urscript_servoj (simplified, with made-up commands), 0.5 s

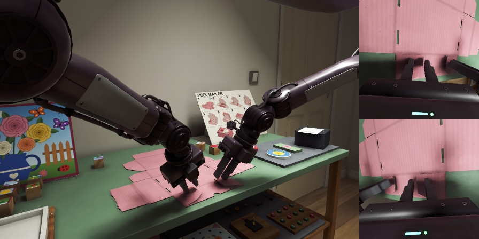R joints 11 40 -59 93 -23 -28 92, 387 -74 33, 30 41 -86, 1 -90 -43, 24. L joints 11 35 -59 92 -22 -31 91, 386 44 31, 31 -41 -86, 1 -90 43, 24. Torso joints 916. Base. Camera -93 346 323, 85 -49 -17, -50 -86 -3
right: servoj([0.1940, 0.6980, -1.0238, 1.6276, -0.4096, -0.4885, 1.6063])
right: rq_move(198)
left: servoj([0.1923, 0.6191, -1.0370, 1.6043, -0.3775, -0.5480, 1.5917])
left: rq_move(199)
set_torso([0.916])
set_base([0.000, 0.000, 0.0000])

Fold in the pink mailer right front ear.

right: servoj([0.2065, 0.7690, -0.9849, 1.7714, -0.5116, -0.6300, 1.6811])
right: rq_move(140)
left: servoj([0.1973, 0.6692, -0.9999, 1.7573, -0.4656, -0.7281, 1.6625])
left: rq_move(138)
set_base([0.000, 0.000, 0.0005])
